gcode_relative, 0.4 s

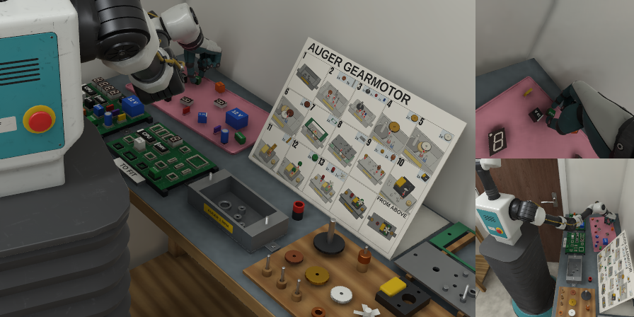R 549 -555 28, -1 0 -100, 57 -82 0, 9, tips 15 29 125, 15 64 125, 6 44 74, -10 40 66, -21 39 59. Base. Camera -1094 127 1039, 73 -36 -58, -40 -91 6

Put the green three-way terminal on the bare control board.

G91 G1 X-0.2 Y0.5 Z-2.8 A0.0 B0.0 C0.0 S0.0
M100 (thumb) 0.0 0.8 -0.9
M100 (index) -0.2 -1.2 -0.8
